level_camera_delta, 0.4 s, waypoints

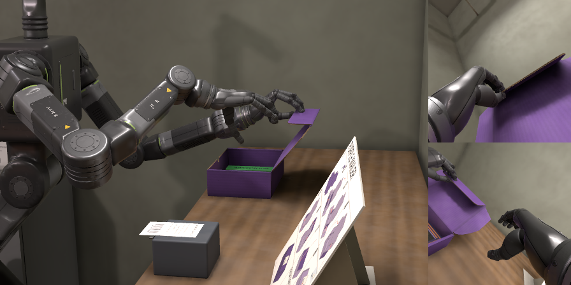R 92 334 1597, 49 86 10, 85 -50 17, 76, tips 15 2 124, 21 92 125, 4 92 125, -12 92 122, -28 94 107. L 229 346 1864, 93 30 -22, -29 96 7, 0, tips 16 -40 124, 22 -52 125, 5 -53 125, -12 -52 121, -27 -53 109. Base. Camera 1398, 0 22 97, 100 2 0

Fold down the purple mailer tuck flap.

R541504508500500500501t500500500i500500500m500500500r500500500l500500500 L498507499500500502501t501491497i499504499m500502499r500500500l500501500 B500500500
